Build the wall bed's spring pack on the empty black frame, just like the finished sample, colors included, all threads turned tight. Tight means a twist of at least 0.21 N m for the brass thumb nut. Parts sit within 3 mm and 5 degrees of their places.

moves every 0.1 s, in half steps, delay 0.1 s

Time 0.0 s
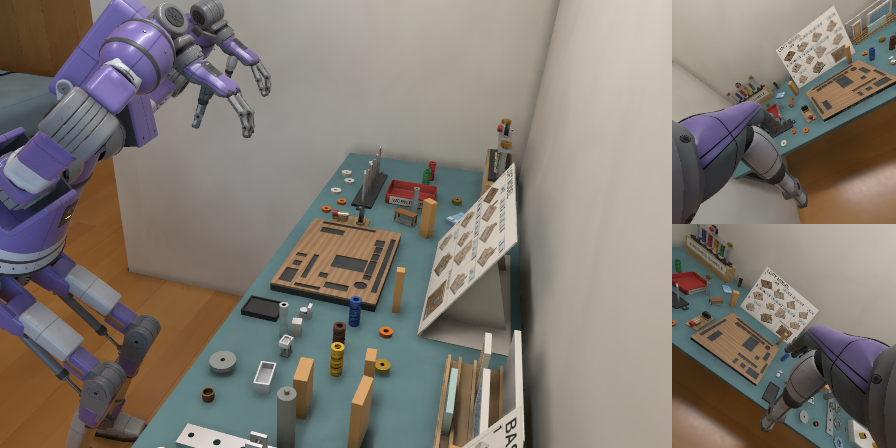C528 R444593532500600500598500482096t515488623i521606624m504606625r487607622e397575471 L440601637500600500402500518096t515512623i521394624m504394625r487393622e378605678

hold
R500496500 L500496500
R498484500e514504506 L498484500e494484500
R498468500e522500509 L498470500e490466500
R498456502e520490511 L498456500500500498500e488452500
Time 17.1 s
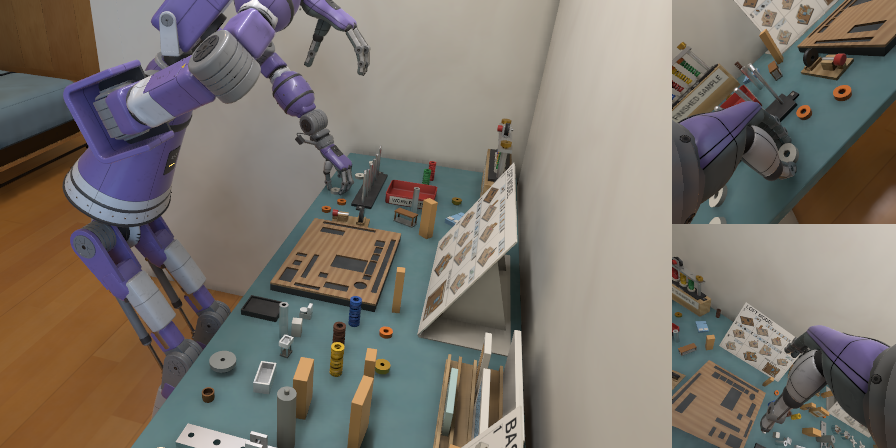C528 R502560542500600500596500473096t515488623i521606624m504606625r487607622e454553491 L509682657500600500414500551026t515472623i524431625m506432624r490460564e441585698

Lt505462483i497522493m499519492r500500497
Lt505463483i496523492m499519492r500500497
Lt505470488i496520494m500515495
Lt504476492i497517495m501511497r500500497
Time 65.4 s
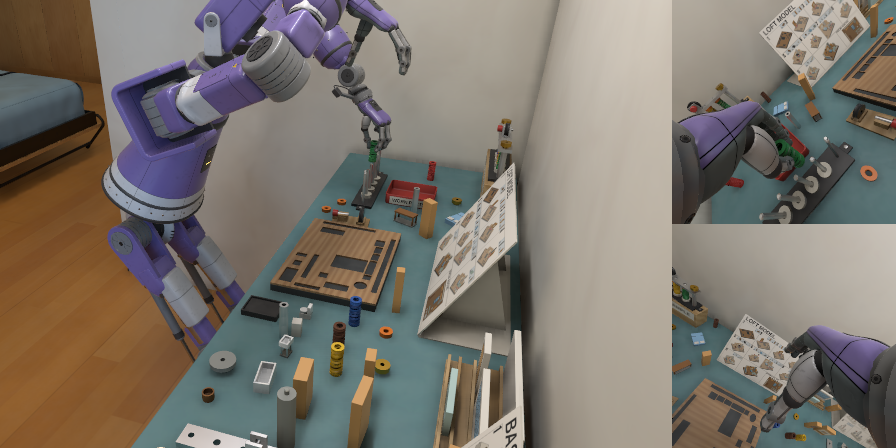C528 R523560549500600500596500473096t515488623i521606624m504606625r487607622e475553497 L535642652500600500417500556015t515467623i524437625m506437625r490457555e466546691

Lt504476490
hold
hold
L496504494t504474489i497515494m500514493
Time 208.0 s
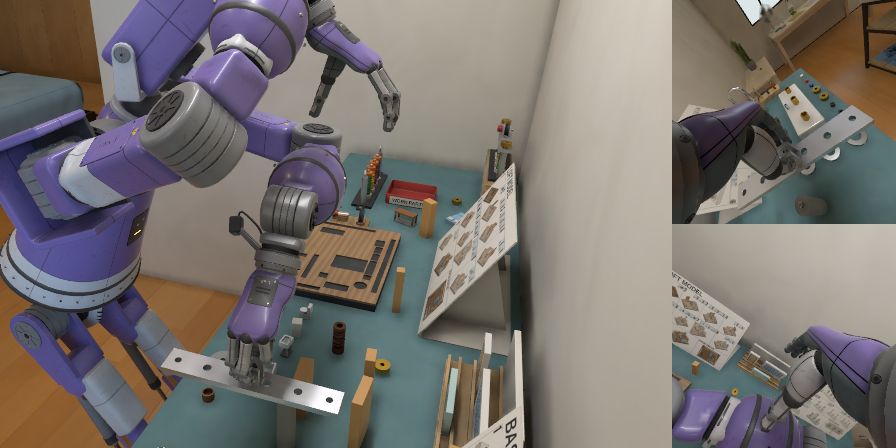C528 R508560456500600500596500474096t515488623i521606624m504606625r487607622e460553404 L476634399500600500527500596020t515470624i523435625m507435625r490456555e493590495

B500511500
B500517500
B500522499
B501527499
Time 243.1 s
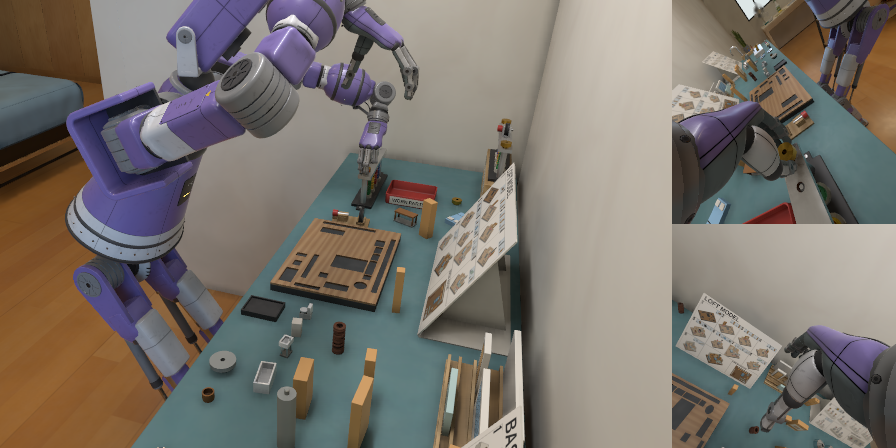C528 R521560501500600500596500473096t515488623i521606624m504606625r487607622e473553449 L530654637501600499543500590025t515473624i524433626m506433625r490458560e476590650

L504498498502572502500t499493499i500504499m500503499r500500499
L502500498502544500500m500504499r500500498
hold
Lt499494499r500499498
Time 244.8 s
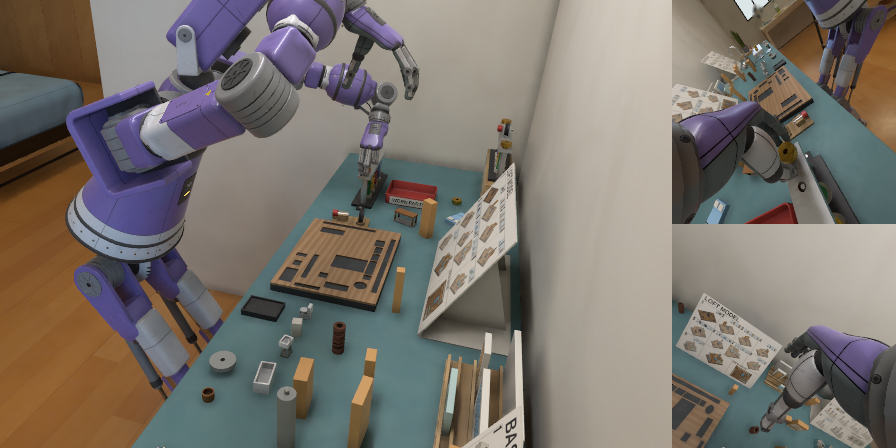C528 R521560501500600500596500473096t515488623i521606624m504606625r487607622e473553449 L530655636500600501506499600038t515480625i524426626m507427625r490460564e463588655

L500498500498390498500e401488525
L500498500500392498500r500500501
L498500498500398500500
L498500500500410498500
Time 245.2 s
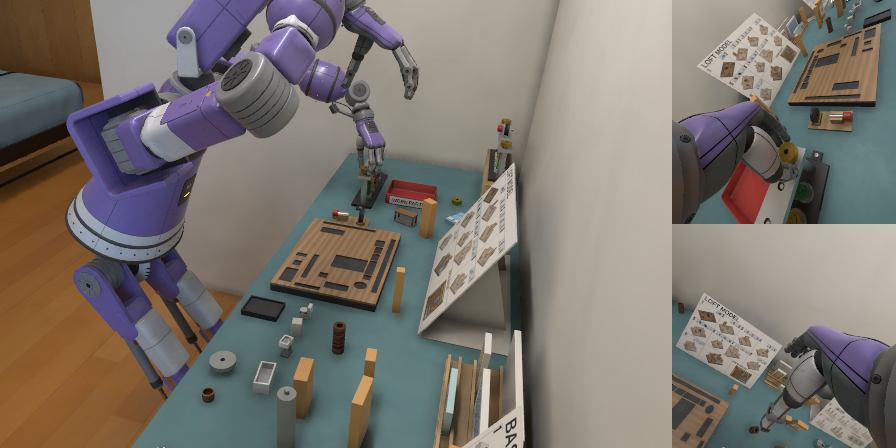C528 R521560501500600500596500473096t515488623i521606624m504606625r487607622e473553449 L530655637499600501428498569038t515480625i524427626m507427625r490460566e445584659

L500498500500428498500
L500500498500438498500
L500500498498442498500
L498500498498442500500
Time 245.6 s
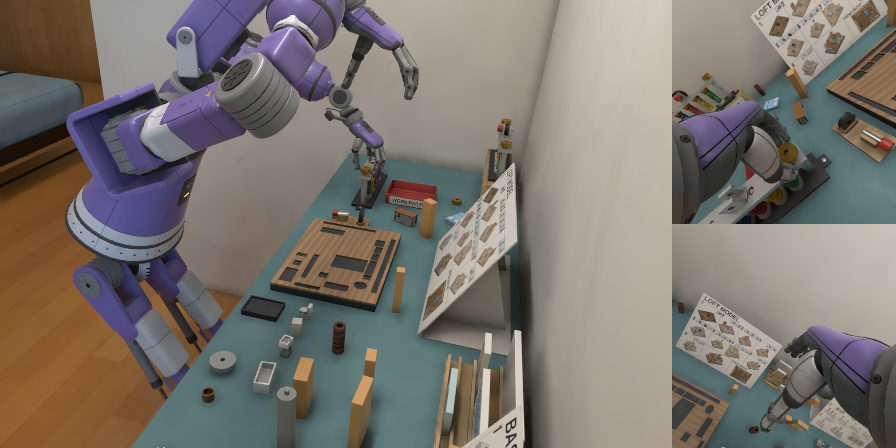C528 R521560501500600500596500473096t515488623i521606624m504606625r487607622e473553449 L530655637499600501405499533038t515480625i524427626m507427625r490460566e441576658

L500500498500440500500
L502500498500440500500
L502500500500438500500
L500500502500420500500
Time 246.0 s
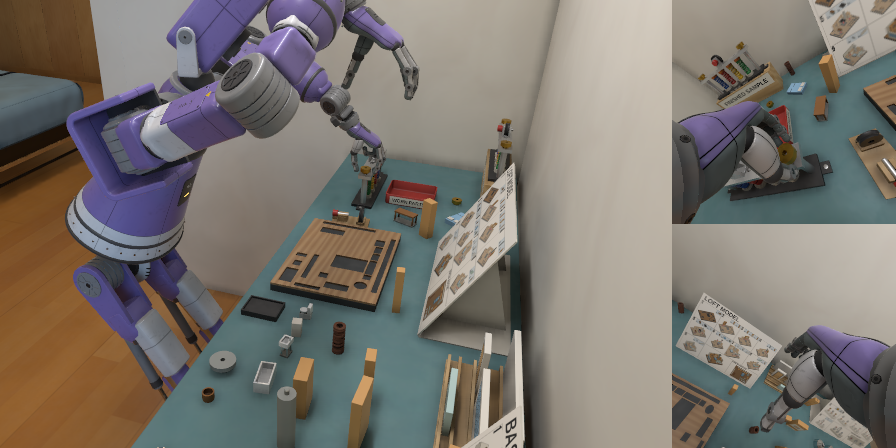C528 R521560501500600500596500473096t515488623i521606624m504606625r487607622e473553449 L530654636499600500400499490038t515480625i524427626m507427625r490460566e442576658

L502500500502400498500
L502498500502388498500
L502500500502392500500
L500500500502412502500
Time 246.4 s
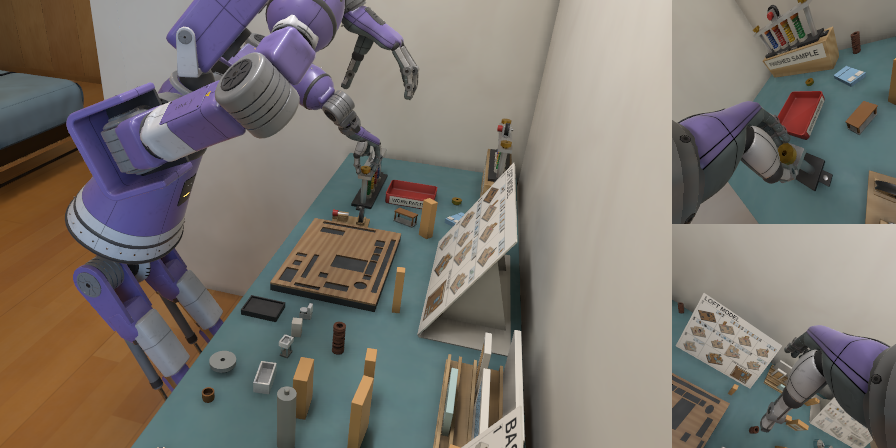C528 R521560501500600500596500473096t515488623i521606624m504606625r487607622e473553449 L530654636501600499431500428038t515480625i524427626m507427625r490460566e454583657

L500500500502436502500t500497500i500503500m500503500
L500500500500468502500t500494500i500506500m500505500
L498502500500492502500m500505500
L498502500500504502500t500499500i500501500m500501500
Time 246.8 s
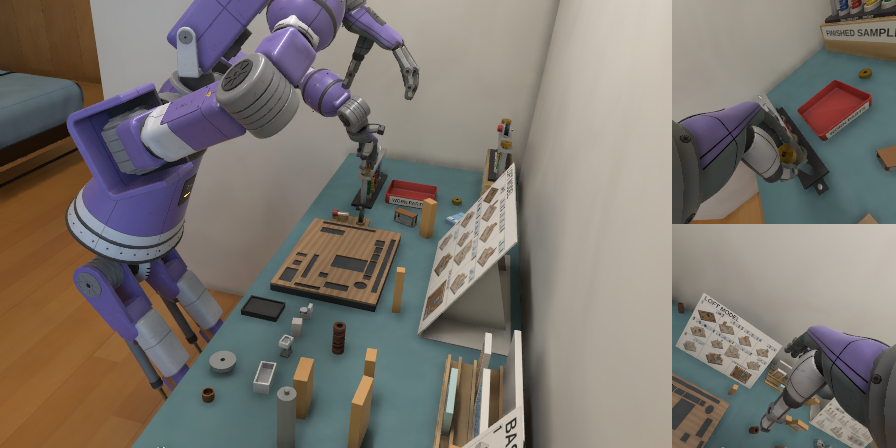C528 R521560501500600500596500473096t515488623i521606624m504606625r487607622e473553449 L530654636500600500463500407031t515477625i524431626m507430626r490460566e461586656

L500502500500510500500t500491498i500504499m500504499r500500499
L500500500500528500500t501481495i499508498m499508497r500500497
L500500500500548500500t502475492i499511497m499511496
L500500502500576500500t502479493i499508497m499509496r500500497e432480514
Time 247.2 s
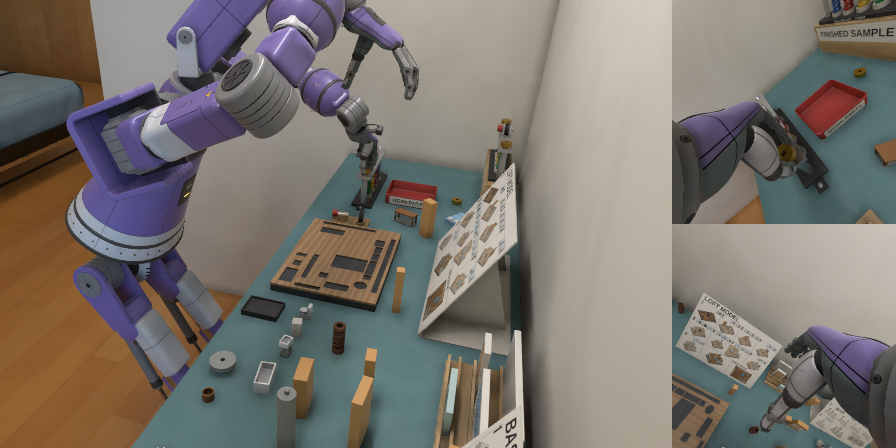C528 R521560501500600500596500473096t515488623i521606624m504606625r487607622e473553449 L530654636500600500450500413025t516473624i524434625m506433625r490459564e457584657

L500500502500598500500t500480494i499509498m500510497r500500497
L500500502498610500500t499482495i499507498m500509497
L500500502498610500500r500500497
L500500502498588498500t497485496i499505499m501507498r500499497
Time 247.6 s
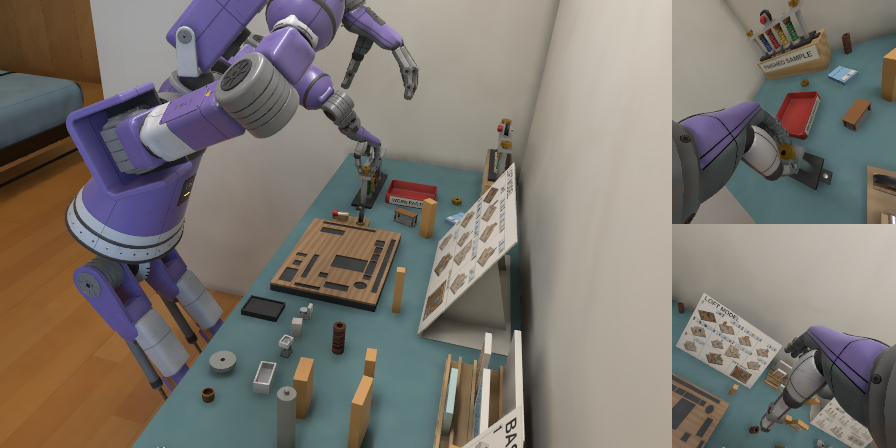C528 R521560501500600500596500473096t515488623i521606624m504606625r487607622e473553449 L530655636498600500403499474023t517472624i524436625m505434625r490459560e443578658

L500500504500570498500t497488497i499504499m501505498
L500500504500558498500t496490498i499503500m501504499r500499497
L502500504500556498500t496492498i499502499
L502500504500554498500t496493498m500504499r500499498e504510502
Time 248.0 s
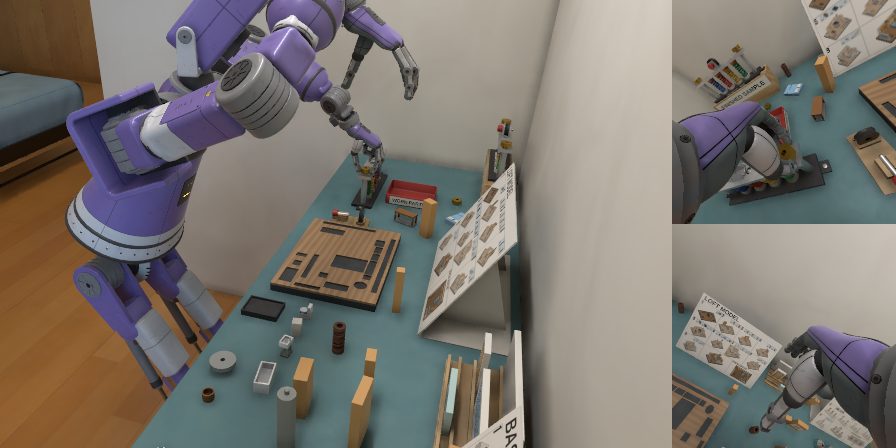C528 R521560501500600500596500473096t515488623i521606624m504606625r487607622e473553449 L530654636499600500401499515024t517473624i524435625m506433625r490458557e442573657

L504500504500556500500t496494498i499501499m500503499e500536506
L504500504498556500500t496495499r500499501
L502500502498560500500t497492498i499504500m500504499
L502500502500576500500t497487497i499506499m500505498
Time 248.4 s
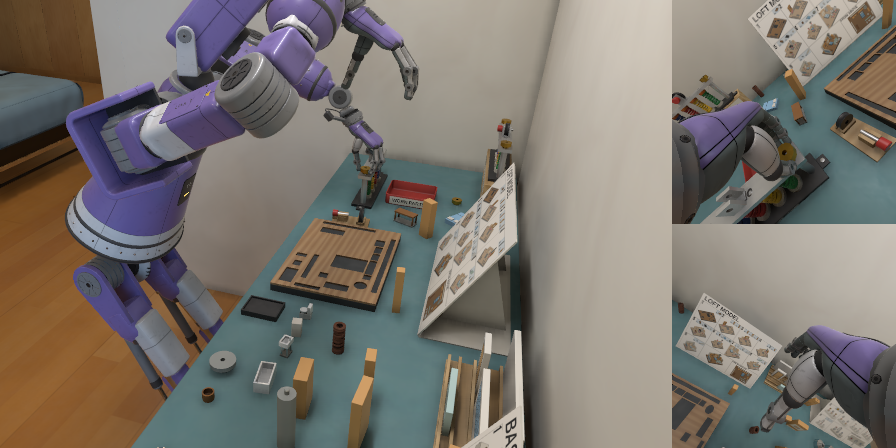C528 R521560501500600500596500473096t515488623i521606624m504606625r487607622e473553449 L530655636500600500415499553025t516474624i523434625m506434625r490457556e443580658

L502500500500594500500t498486496m500506498r500500499
L504500500498606500500t498489497m500505498
L504500500498610500500t498491498i500505499m500504499
L504500500498614500500t498493498i500504499
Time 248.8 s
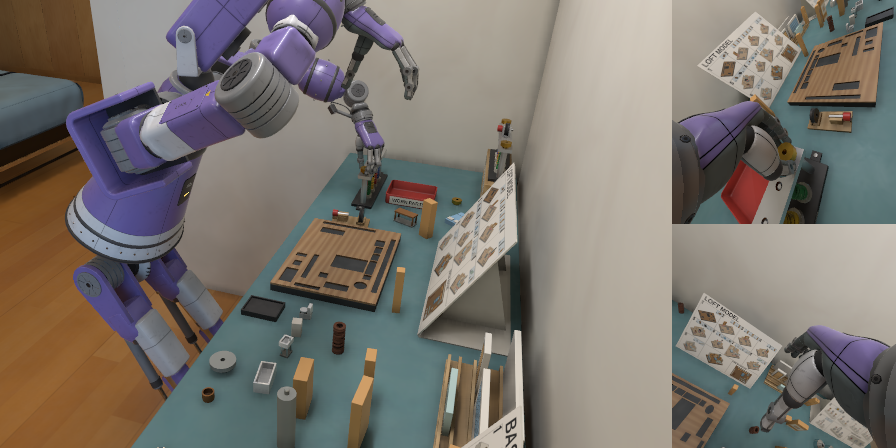C528 R521560501500600500596500473096t515488623i521606624m504606625r487607622e473553449 L530655636500600500467500594024t515473624i523434625m506433625r490457556e458586657

L504500500500612500500m500503499
L502500500500612500500t498494499i499503499
L502500498500610500500t498495499i499504499r500500501e585512459
L502500498500592500500
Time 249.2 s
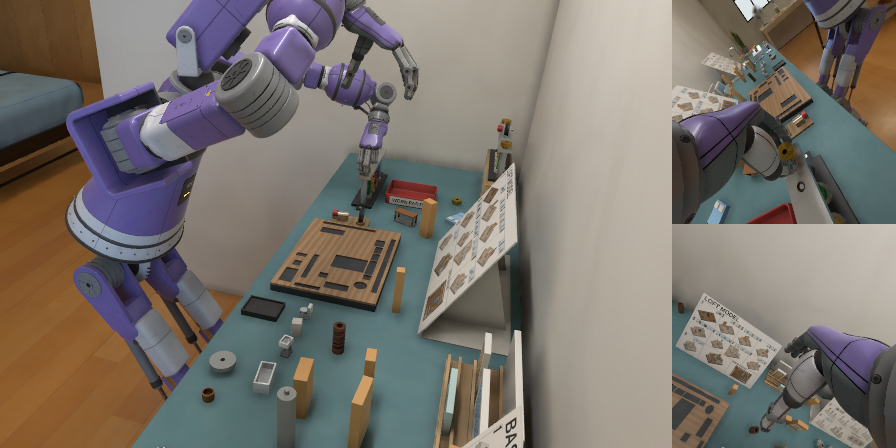C528 R521560501500600500596500473096t515488623i521606624m504606625r487607622e473552449 L530655636501600499544500590025t515473624i524433625m506433625r490457556e476590650

L504498500502570500500t499494498
L502500500502538502500
hold
L502498500500504500500t499492498i499506498m500505498
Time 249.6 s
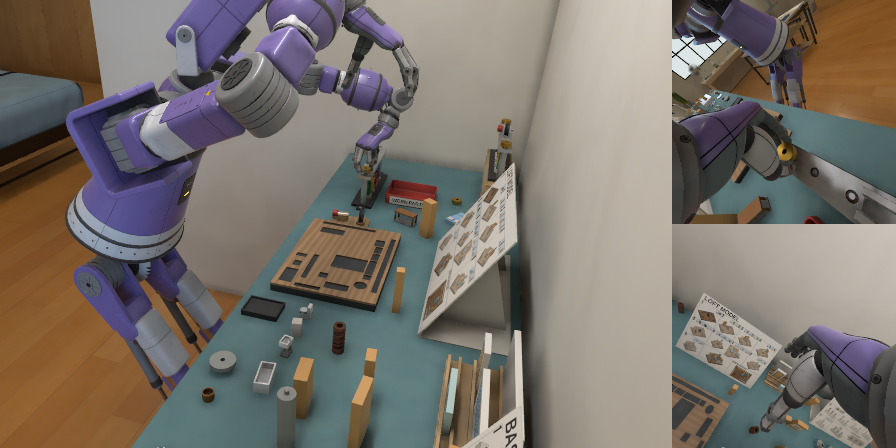C528 R521560501500600500596500473096t515488623i521606624m504606625r487607622e473552449 L530655636500600500577500564025t515473624i524433625m506433625r490457557e482591646

Lt499488497i499508498m500507498r500500499
Lt500487497m500508498
Lt500489497i499507498m500506498
L502500498500498500500t500496499i499502499m500502499
